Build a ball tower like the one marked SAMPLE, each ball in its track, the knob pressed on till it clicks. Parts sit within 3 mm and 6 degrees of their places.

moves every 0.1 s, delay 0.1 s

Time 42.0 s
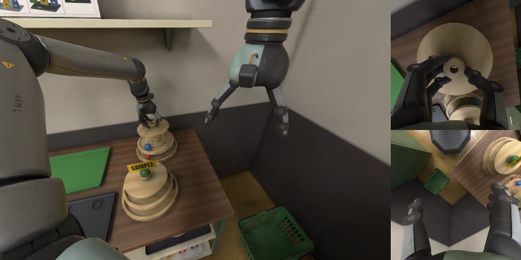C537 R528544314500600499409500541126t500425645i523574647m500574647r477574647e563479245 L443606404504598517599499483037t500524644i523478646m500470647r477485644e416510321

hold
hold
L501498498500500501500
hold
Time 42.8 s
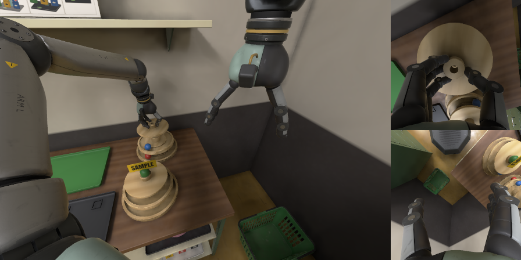C537 R528544314500600499409500541126t500425645i523574647m500574647r477574647e563479245 L443607404501599517599502483037t500524644i523478646m500470647r477485644e418510322

L501505498e499508506
L501505498
L500504498
L501502499
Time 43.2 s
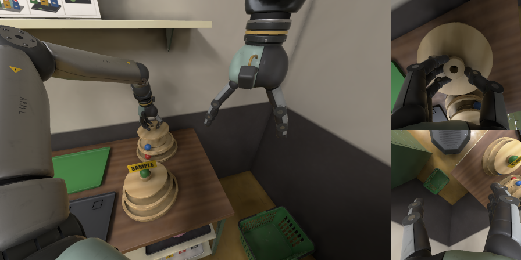C537 R528544314500600499409500541126t500425645i523574647m500574647r477574647e564479245 L443610403499598517598504483037t500524644i523478646m500470647r477485644e416513323

L501499499
hold
hold
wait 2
L500505498
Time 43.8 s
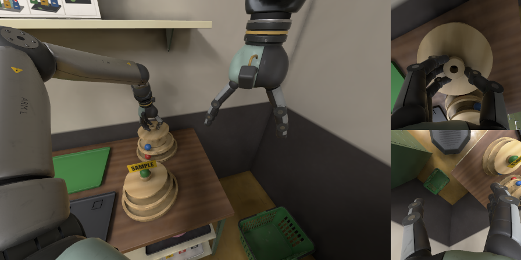C537 R528544314500600499409500541126t500425645i523574647m500574647r477574647e564479245 L443611403499598517598504483037t500524644i523478646m500470647r477485644e416513323

L500513498
L500516498
L501514499
L501510499
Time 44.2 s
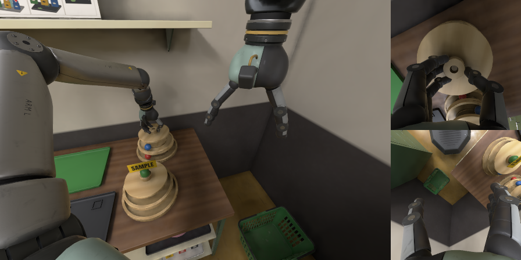C537 R528544314500600499409500541126t500425645i523574647m500574647r477574647e564479245 L443616403499598517598504483037t500524644i523478646m500470647r477485644e416515325

L501507498
hold
hold
L500499499i500512496m500524492
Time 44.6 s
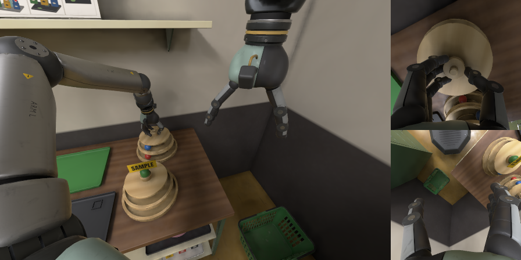C537 R528544314500600499409500541126t500425645i523574647m500574647r477574647e564479245 L443620403499598517598504483037t500524644i523478646m500470647r477485644e416517326

hold
R500501499t500501500i500499500m500499500r500499500 Lt500484495i500509497m500518495
R497507500501498500500t500505500i500495500m500495500r500495500e502502502 Lt500495499i500503499m500506499
R493515501502496500500t500508500i500492500m500492500r500492500e507503504 L500498498t500501500i500499500m500499500r500499500
R488525503503494501500t500510500i500490500m500490500r500490500e513508512
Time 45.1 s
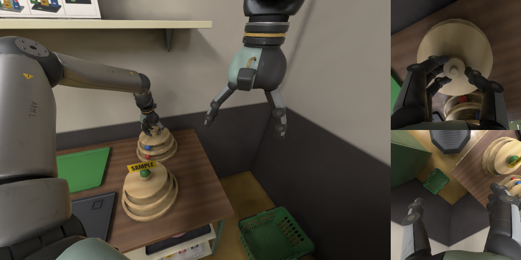C537 R527545315500600500408500540126t500427645i523572647m500572647r477572647e564479245 L443620404499598517598504483038t500525645i523478646m500470647r477486644e416517326

R484534505503492501500t500510500i500490500m500490500r500490500e516513519 L501496499i500499500m500499500r500498500
R482539505504491502500t500508499i500490499m500490499r500490499e515517526 L501488499499500500500t500500499r500498500
R481540506505490502500t500507499i500490499m500490499r500490499e513518527 L499479498498500500500t500502500i500497500m500497500r500496501
R481540505505490502500t500506500i500489500m500489500r500489500 L491471490493498500500t500507500i500492500m500494500r500488501
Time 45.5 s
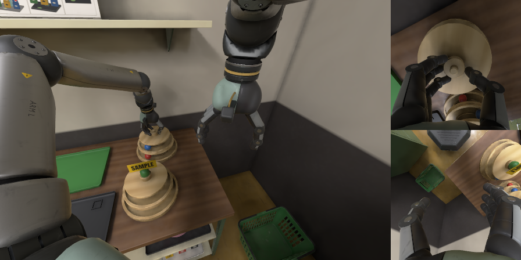C537 R520559317499600504405498530103t500438646i523558647m500558647r477558647e570484252 L443617403499599517598503483041t500527645i523476646m500468647r477484644e417516325

R480539505505490501500t500506500i500489500m500489500r500489500 L484469483489497500500t500510500i500489500m500492499r500483502
R481538505504491501500t500508500i500489500m500489500r500489500 L483476482489498500500m500495499
R483535505504492501500t500509500i500489500m500489500r500489500 L485487485491499500500m500498499r500491501
R488527504503493501500t500510500i500489500m500489500r500489500 L491495491495499500500m500501500
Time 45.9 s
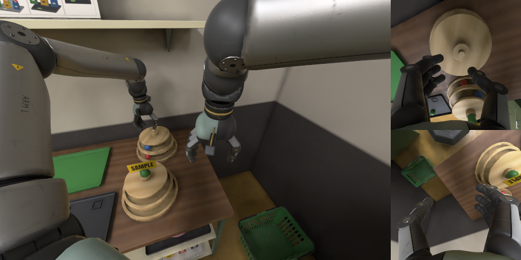C537 R511577321496599510401495515083t500445645i523545646m500545646r477545646e571492263 L437606398499600504599501486055t500534644i523467646m500461646r477469646e418511323

R492518502502495501500t500510499i500495500m500495500r500495500 L497498495m500502500
R496509500t500510499i500495500m500495500r500495500 L501498497m500503500
R500502499501499501500t500510500m500496500r500496500
Rt500506500i500497500m500497500r500497500
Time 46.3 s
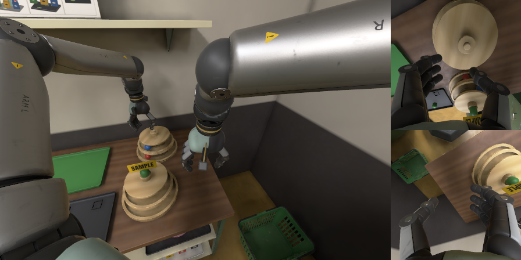C537 R507586322494599513400494507063t500456645i523536647m500536647r477536647e570496267 L435605396500600500599500487056t500536644i523465646m500462646r477466646e419510322

Rt500506500i500496500m500496500r500496500
Rt500501500i500499500m500499500r500499500
Rt500503500
R501499498t500506500i500497500m500498500r500498500 Lr500499500
R501498497t500513498i500493499m500494499r500494499
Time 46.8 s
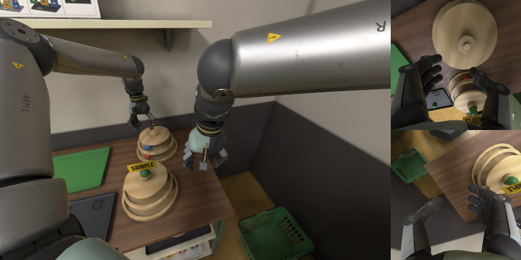C537 R507586322494599513400493507052t500462645i523533647m500532647r477532647e571496267 L435605396500600500599500486055t500537644i523465646m500464646r477466646e419510322

Rt500501500i500501500m500501500r500501500
Rt500498500i500503500
hold
hold
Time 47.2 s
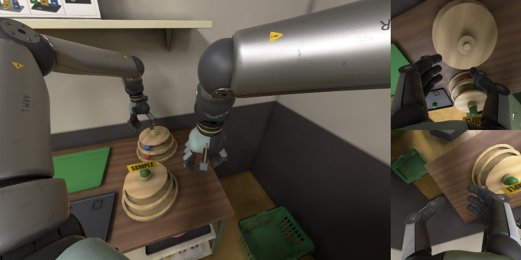C537 R507586322494599513400493507046t500468644i523531646m500531646r477531646e571496267 L435605396500600500599500486055t500537644i523465646m500464646r477465646e419510322

B500501502
B500502510
B500504521
B499506532
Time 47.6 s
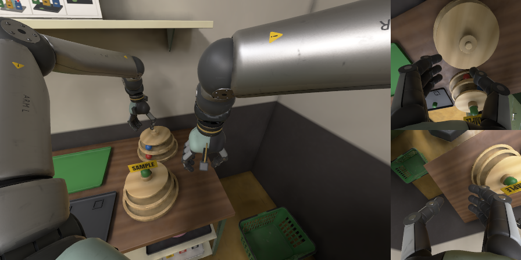C537 R507586322494599513401493507049t500466645i523533646m500533647r477533647e571496267 L435605396499600500599501486055t500537644i523465646m500464646r477465646e418510323

B499509542
B499511551
B499512559
B498513566
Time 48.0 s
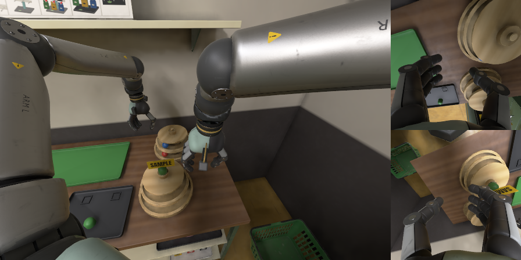C537 R507586322494599513400493507049t500466645i523533646m500533647r477533647e571496267 L435605396499600500599501487055t500537644i523465646m500464646r477465646e418510322

B498514572
B498515574
B498516577
B498516578
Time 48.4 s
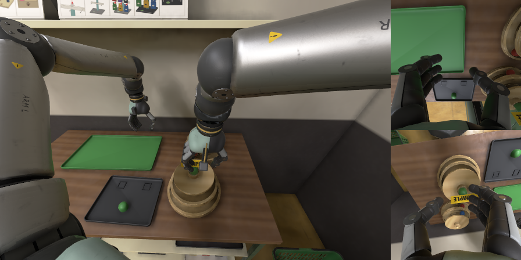C537 R507586322494599513400493507049t500466645i523533646m500533647r477533647e571495267 L435605396500600500599500486055t500537644i523465646m500464646r477465646e419510322

B498515575
B498514572
B499514569
B499512563
